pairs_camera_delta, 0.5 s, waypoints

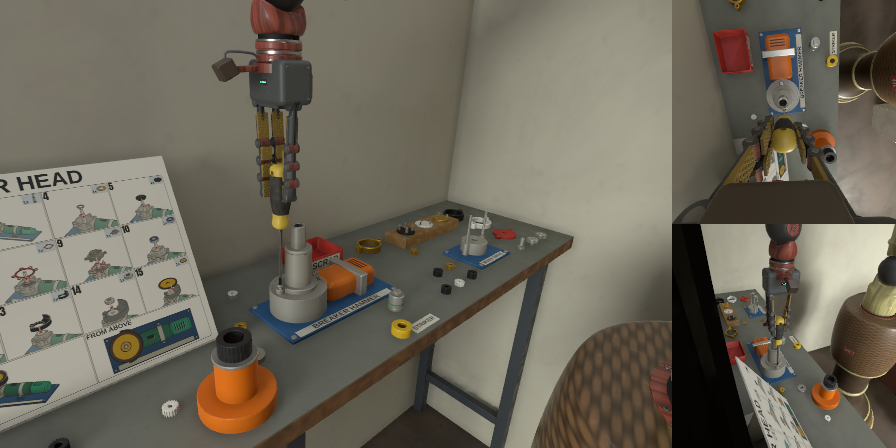R -83 -59 639, -3 93 35, 63 29 -72, 31. Camera 411, 3 -93 -36

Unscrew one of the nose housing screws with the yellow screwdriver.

position x=-6 y=+3 z=+1 rotation rx=+2.5 ry=-60.3 rz=-22.8 grip=-9
